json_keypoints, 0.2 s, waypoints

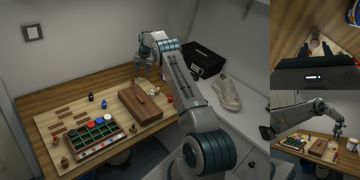R 663 -362 70, 0 0 -100, -83 -56 0, 49. Base. Camera -8 389 787, 52 -55 -65, -67 -74 9
{"arm": {"points": [663.1, -361.7, 189.7, 691.8, -342.8, 69.7, 634.5, -381.0, 69.7]}, "base": [0.0, 0.0, 0.000]}

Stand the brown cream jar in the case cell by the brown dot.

{"arm": {"points": [663.4, -362.0, 174.3, 692.3, -343.0, 54.3, 635.0, -381.3, 54.3]}}
